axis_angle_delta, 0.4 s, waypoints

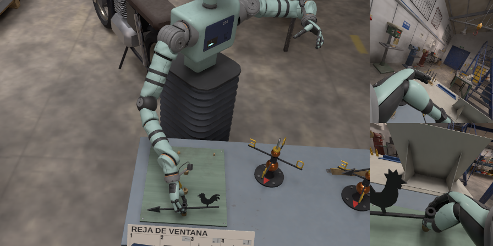R 476 -552 809, 47 27 -84, 49 -87 0, 15, tips 13 29 104, 20 55 105, 5 58 105. L 452 117 1322, 13 -94 -31, -99 -13 -3, 81, tips 13 10 103, 18 -89 104, 3 -89 105. Base. Camera 1112 -1195 2124, -52 51 -68, 67 74 4

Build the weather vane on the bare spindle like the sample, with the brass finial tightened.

right position: 0.3 1.1 5.8; rotation: 0.02 0.08 1.00 0.7; gripper: 0.0; thumb: 0.2 1.7 -0.7; index: -0.1 -0.9 -0.3; middle: 0.0 -0.9 -0.3
left position: 0.0 0.0 0.0; rotation: -0.08 -0.99 0.06 0.1
base: 0.0 0.0 0.0
